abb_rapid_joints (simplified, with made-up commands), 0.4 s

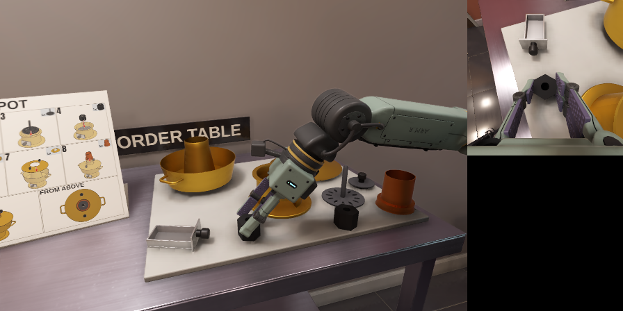R joints 49 99 -67 130 -81 67 21, 607 235 48, 25 54 -80, 91 -42 0, 37. Torso joints 576. Camera 208 378 333, 90 -26 -34, -30 -95 -5
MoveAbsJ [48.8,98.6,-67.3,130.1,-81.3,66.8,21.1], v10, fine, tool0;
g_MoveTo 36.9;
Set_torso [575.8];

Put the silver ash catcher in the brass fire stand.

g_MoveTo 50.1;
